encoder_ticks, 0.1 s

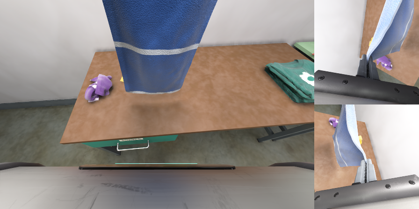R joints 152 56 -111 106 -59 61 132, 439 -154 1373, 59 50 -64, 74 -1 67, 3. L joints 170 23 -130 100 -57 65 -33, 442 107 1375, 67 0 -74, -74 1 -67, 3. Torso joints 480. Base. Head 0 58. Camera 109 0 1339, 53 0 -85, 0 -100 0
3777,2680,788,3258,1379,2747,3548,3,3979,2308,573,3188,1404,2790,1672,3,480,0,0,2048,2048,2707

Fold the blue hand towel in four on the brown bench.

3778,2681,787,3259,1378,2745,3550,1,3979,2308,573,3189,1403,2789,1671,0,480,2,0,2030,2046,2706
